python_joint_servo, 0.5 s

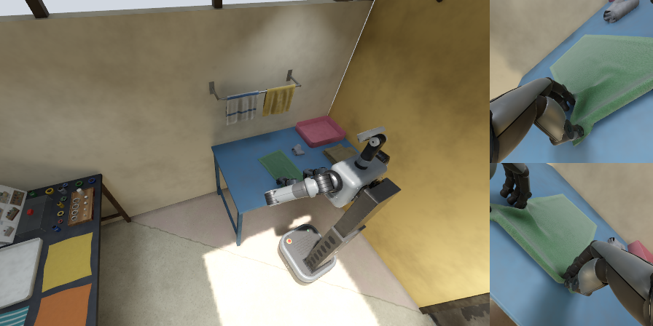R joints -3 36 -58 109 -19 -58 68, 394 -93 26, 0 -1 -100, 100 8 0, 0, tips 15 39 124, 24 49 125, 6 50 126, -13 47 121. L joints 30 53 -91 107 -16 -57 105, 429 116 21, 7 -1 -100, -100 7 -7, 43, tips 17 -17 123, 26 -77 124, 6 -74 124, -15 -73 122. Torso joints 798. Base. Camera -288 944 1469, 56 -34 -75, -48 -88 5
right.servo_j([-0.055, 0.626, -1.012, 1.903, -0.339, -1.020, 1.184])
right.gripper.move(0.000)
right.move_thumb(0.015, 0.039, 0.124)
right.move_index(0.024, 0.049, 0.125)
right.move_middle(0.006, 0.050, 0.126)
right.move_ring(-0.013, 0.047, 0.121)
left.servo_j([0.519, 0.917, -1.586, 1.864, -0.278, -0.990, 1.828])
left.gripper.move(0.043)
left.move_thumb(0.017, -0.017, 0.123)
left.move_index(0.026, -0.077, 0.124)
left.move_middle(0.006, -0.074, 0.124)
left.move_ring(-0.015, -0.073, 0.122)
torso.move(0.798)
base.move(0.000, 0.000, 0.000)

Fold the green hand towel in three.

right.servo_j([-0.053, 0.626, -1.012, 1.900, -0.336, -1.019, 1.183])
right.move_thumb(0.023, 0.078, 0.101)
right.move_index(0.022, 0.026, 0.112)
right.move_middle(0.006, 0.036, 0.118)
left.servo_j([0.483, 0.917, -1.585, 1.871, -0.341, -1.018, 1.866])
left.gripper.move(0.033)
left.move_thumb(0.018, -0.029, 0.122)
left.move_index(0.026, -0.074, 0.124)
left.move_middle(0.006, -0.073, 0.124)
left.move_ring(-0.015, -0.073, 0.121)
